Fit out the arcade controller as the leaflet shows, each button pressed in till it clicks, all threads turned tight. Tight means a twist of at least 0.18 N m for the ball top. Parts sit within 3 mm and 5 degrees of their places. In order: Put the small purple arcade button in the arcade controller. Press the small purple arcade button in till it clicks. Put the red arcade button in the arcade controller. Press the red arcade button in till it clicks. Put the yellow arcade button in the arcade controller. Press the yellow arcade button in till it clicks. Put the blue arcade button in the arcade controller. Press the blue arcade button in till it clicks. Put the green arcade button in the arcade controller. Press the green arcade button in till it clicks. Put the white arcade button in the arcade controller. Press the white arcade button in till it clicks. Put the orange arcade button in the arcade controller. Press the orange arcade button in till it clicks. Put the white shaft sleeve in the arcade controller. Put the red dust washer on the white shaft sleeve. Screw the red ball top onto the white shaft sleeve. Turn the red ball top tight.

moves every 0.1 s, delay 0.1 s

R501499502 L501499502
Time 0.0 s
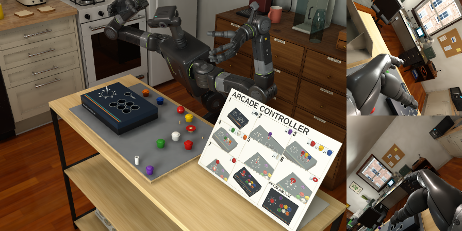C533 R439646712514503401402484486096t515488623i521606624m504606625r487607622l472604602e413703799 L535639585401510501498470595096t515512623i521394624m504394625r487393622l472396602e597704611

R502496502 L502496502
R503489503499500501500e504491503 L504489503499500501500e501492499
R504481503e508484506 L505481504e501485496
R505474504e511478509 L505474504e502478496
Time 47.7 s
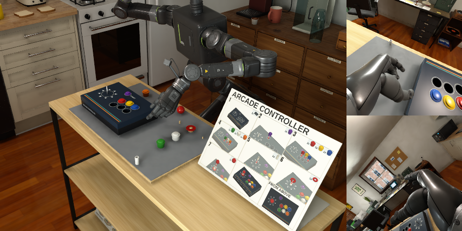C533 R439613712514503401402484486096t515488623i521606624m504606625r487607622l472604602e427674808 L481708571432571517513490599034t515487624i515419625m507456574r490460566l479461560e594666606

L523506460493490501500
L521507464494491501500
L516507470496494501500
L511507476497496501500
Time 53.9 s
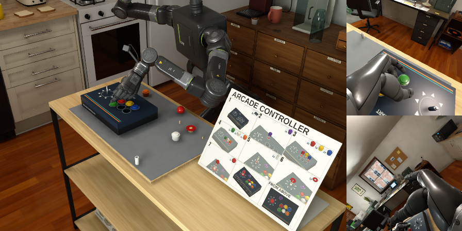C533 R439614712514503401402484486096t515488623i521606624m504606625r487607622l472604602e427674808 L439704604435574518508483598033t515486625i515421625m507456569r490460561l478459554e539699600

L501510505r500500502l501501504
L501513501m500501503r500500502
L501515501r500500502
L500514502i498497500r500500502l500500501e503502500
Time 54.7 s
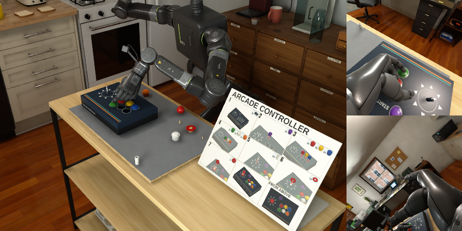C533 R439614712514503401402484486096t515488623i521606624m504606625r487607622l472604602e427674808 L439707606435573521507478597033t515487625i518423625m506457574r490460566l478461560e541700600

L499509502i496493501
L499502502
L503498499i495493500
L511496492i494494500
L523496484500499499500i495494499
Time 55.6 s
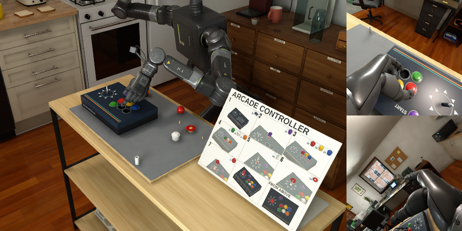C533 R439613712514503401402484486096t515488623i521606624m504606625r487607622l472604602e427674808 L453706597436575518504480598036t515487625i513416626m506457574r490460566l478461560e559695598

L544502472495497500500i502503500e558470502
L544502473495497500500i501501500
L545503473494496499500
L544503473494496499500
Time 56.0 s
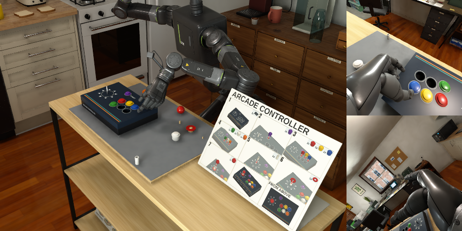C533 R439614712514503401402484486096t515488623i521606624m504606625r487607622l472604602e427674808 L472707585436576510500487599034t515487625i515420626m506457574r490460566l478461560e583681601

L543503473495496500500
L543504472495497500500
L543504472495497500500
L541505473496497500500
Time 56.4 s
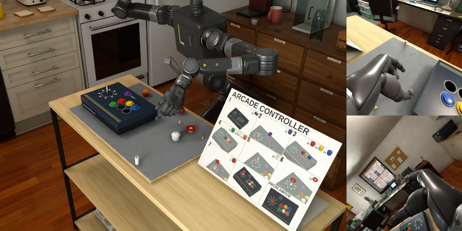C533 R439613712514503401402484486096t515488623i521606624m504606625r487607622l472604602e427674808 L490709573436577501495495600034t515487625i515420626m506457574r490460566l478461560e598659610

L536505476496497500500
L528505480
L521507483498499499500
L513506489
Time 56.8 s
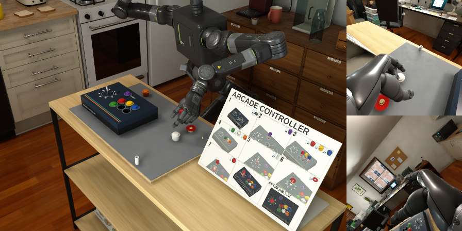C533 R439613712514503401402484486096t515488623i521606624m504606625r487607622l472604602e427674808 L504712563436576495492499600034t515487625i515420626m506457574r490460566l478461560e603651616

L505502495
hold
hold
hold
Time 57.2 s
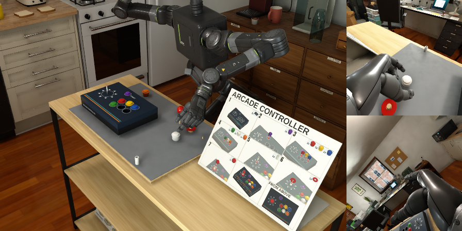C533 R439613712514503401402484486096t515488623i521606624m504606625r487607622l472604602e427674808 L506713561436577494491500600034t515487625i515420626m506457574r490460566l478461560e603651616

hold
hold
L499499501
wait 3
L497511495t500496500i500505500
L495521489
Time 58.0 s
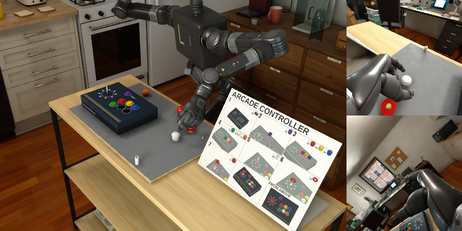C533 R439613712514503401402484486096t515488623i521606624m504606625r487607622l472604602e427674808 L505714560436577494491500600033t515487625i515421626m506457574r490460566l478461560e603652615

L495522489t500496500i500505500
L497515492t500496500i500506500
L498507497t500496500i500506500
Lt500496500i500506500
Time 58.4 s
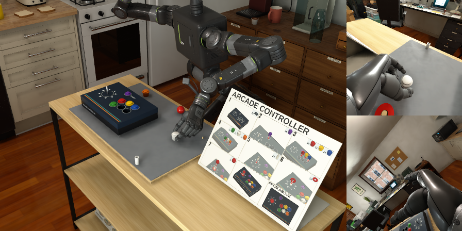C533 R439614712514503401402484486096t515488623i521606624m504606625r487607622l472604602e427674808 L504722556436577495492500600024t515481625i515428626m506457574r490460566l478461560e600657612

Lt500495500i500506500
Lt500495500i500506500
Lt500494500i500506500
Lt500496499i500505499
Lt500492498i501509497m500500497r500499498l501500498
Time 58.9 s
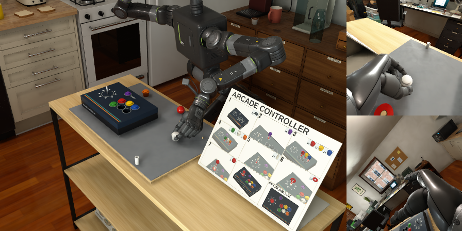C533 R439613712514503401402484486096t515488623i521606624m504606625r487607622l472604602e427674808 L504722556436577494491500600018t515478625i515433626m506457574r490460566l478461560e600657612

L498493502t500491498i501510497r500500497
L495483505t500489498i501510498m500500497r500500497l501500497
L486476510t501488498m500500497r500500497
L474474518500499501500i501510498m500500497r500500497l501500497
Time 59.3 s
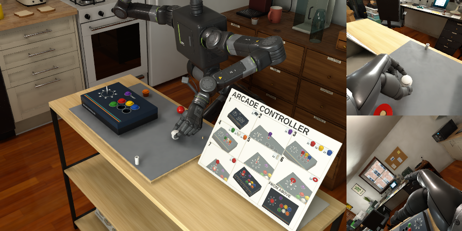C533 R439613712514503401402484486096t515488623i521606624m504606625r487607622l472604602e427674808 L503717557436577494491500600017t515478625i515434626m506457571r490460563l479461557e600657612

L464477524t501489498m500500497r500500497
L459480527500499500500
L456483529t501490498m500500497r500499497l500500498
L454484531500499500500
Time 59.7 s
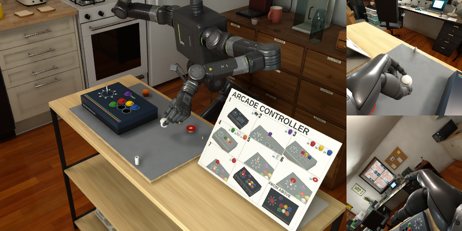C533 R439614712514503401402484486096t515488623i521606624m504606625r487607622l472604602e427674808 L488709567436577494490500599017t515477625i515433626m506457568r490460560l480461554e592669605

L454486531m500500497l500499498
L454488531500498500500m500499497r499499498e439552485
L454489530e435541490
L454489530r500499499l500499499e434530496
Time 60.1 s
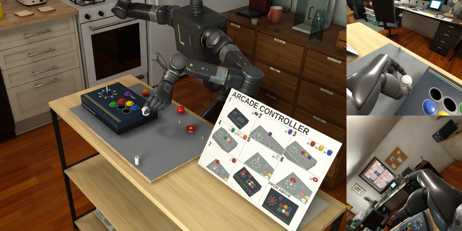C533 R439613712514503401402484486096t515488623i521606624m504606625r487607622l472604602e427674808 L469703579436577493488500599017t515477625i515433626m506456564r490459557l479460552e568690598

L457492530499499500500e437523501
L460494528e444516504
L469501522500499500500m500499499r499499499l500499499e458511506
L478507515e473509505
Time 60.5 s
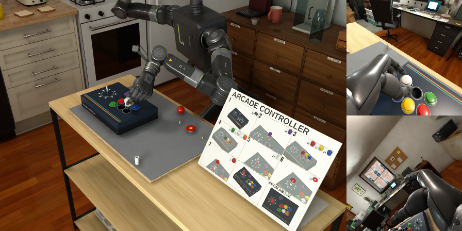C533 R438614712514503401402484486096t515488623i521606624m504606625r487607622l472604602e427674808 L451701590436577491487500599018t515477625i515433626m506456563r490458557l479459551e545698599

L488507509
L496505504500500501500
hold
L501500501
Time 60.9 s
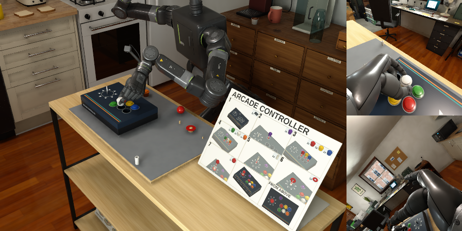C533 R439614712514503401402484486096t515488623i521606624m504606625r487607622l472604602e427674808 L446704593436576491486500599018t515477625i515433626m506455562r489458556l478458551e542699600

hold
hold
hold
L502499500
hold
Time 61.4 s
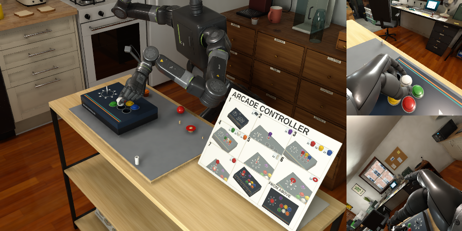C533 R439614712514503401402484486096t515488623i521606624m504606625r487607622l472604602e427674808 L446704593436576491487500599018t515477625i515433626m506455562r489458556l478458551e542700600

hold
hold
L501504501
L501510501
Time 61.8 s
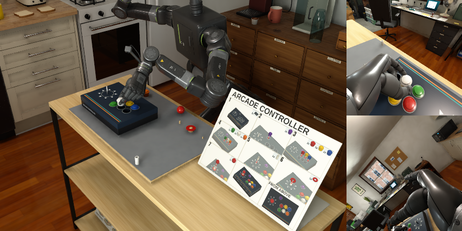C533 R439614712514503401402484486096t515488623i521606624m504606625r487607622l472604602e427674808 L447705593436576491487500599018t515477625i515433626m506455562r489458556l478458551e543700600

L501513500
L501513500
L501508500
hold
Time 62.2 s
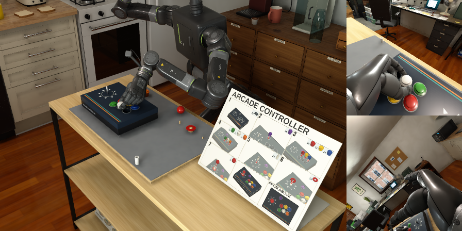C533 R439614712514503401402484486096t515488623i521606624m504606625r487607622l472604602e427674808 L447710593436576491487500599018t515477625i515434626m506455562r489458556l478458551e544702600

hold
L501499501500500499500t500492499i501508498
L501498500t500497500i500503500
L500497500t500501500i500499500
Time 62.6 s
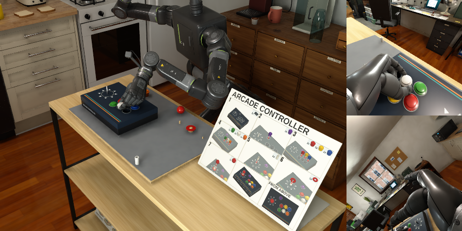C533 R439614712514503401402484486096t515488623i521606624m504606625r487607622l472604602e427674808 L447710593437577491487500599019t515478625i515433626m506455562r489458556l478458551e544702601

L500496501t500501500i500499500
L501494501t500502500i500498500
L501492502501500501500t500502500i500498500
L501488506506500501500t500505499i500493499m500501502r500501501l500501501
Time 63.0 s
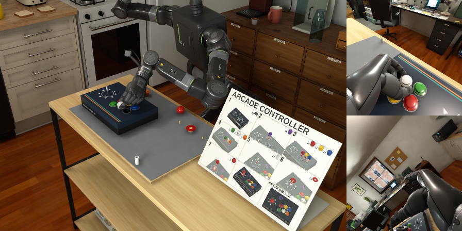C533 R439614712514503401402484486096t515488623i521606624m504606625r487607622l472604602e427674808 L447708593436577492486499599022t515480625i515431626m506455562r489458556l478458551e543701600

L500486512511500502500t500509499i500488499m500502506r501503503
L500489517516500502500m500502507r500502506l501502505
L500497520517500502500t500503500m500501507r500501505l501501504e494501502
L501505513511500501500m500500506l501502504e500502501
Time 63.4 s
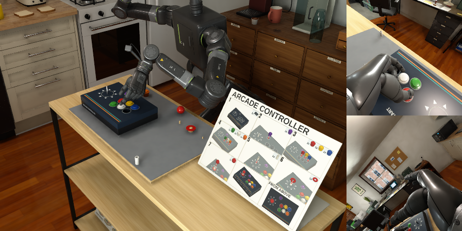C533 R439614712514503401402484486096t515488623i521606624m504606625r487607622l472604602e427674808 L446704600434575507486479597035t515488624i514419625m506457569r490460561l479460555e540701601

L501510506r500500502l501502503
L501513501i500501500m500499503r500500502l501501503
L500515501r500500502
L499515501m500500501r500500502
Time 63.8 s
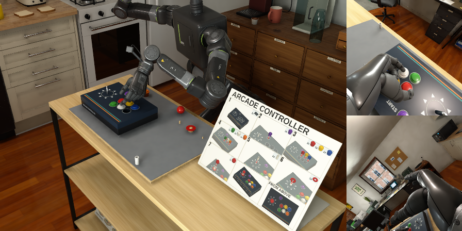C533 R439613712514503401402484486096t515488623i521606624m504606625r487607622l472604602e427674808 L447707601433574508487478597033t515487624i517421625m506456574r490460564l479462558e542702601

Li497498500r500500502l500499501
L498512503503501498500i497497501
L498512503i497496501
Li496496501l500500501
L498509502i496496501
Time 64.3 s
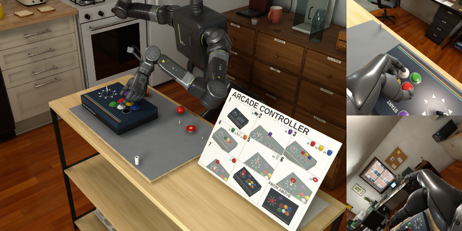C533 R439614713514503401402484486096t515488623i521606624m504606625r487607622l472604602e427674808 L447707601433573507487478597033t515487624i517422625m506457574r490460566l479461559e542702601

L497503502i495495500
L500496505503502499500
L505491510502504500500i495496500
L514489518500510501500
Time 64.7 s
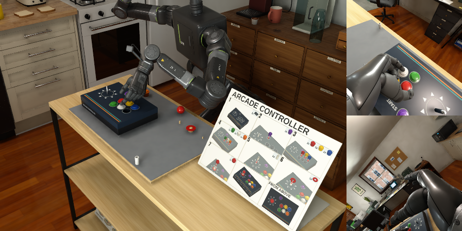C533 R438614712514503401402484486096t515488623i521606624m504606625r487607622l472604602e427674808 L447705603434574510489477597036t515487624i513417626m506457574r490460566l479461560e542702601

L522491527497518503500i500501500
L527497532496525504500i502503499e547492494
L527501533495529505500i502503499e556487496
L526504532495531505500i502502500
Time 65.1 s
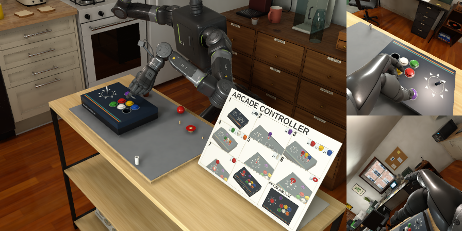C533 R439613712514503401402484486096t515488623i521606624m504606625r487607622l472604602e427674808 L457704616436572527521482596034t515487624i514419625m506457574r490460566l479461560e558699599

L524505532495531505500
L523505532495531505500
L523506533495531506500
L522507532495529506500
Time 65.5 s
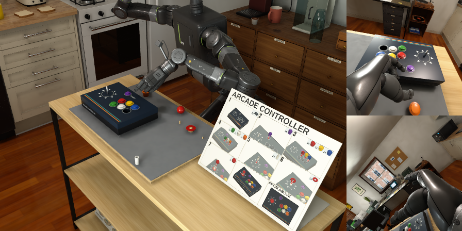C533 R439613712514503401402484486096t515488623i521606624m504606625r487607622l472604602e427674808 L467706630447571547560492579034t515487624i515420625m506457574r490460566l479461560e580687600

L521509533496527505500
L515512528497521504500
L507515520498514502500
L501513511499508501500
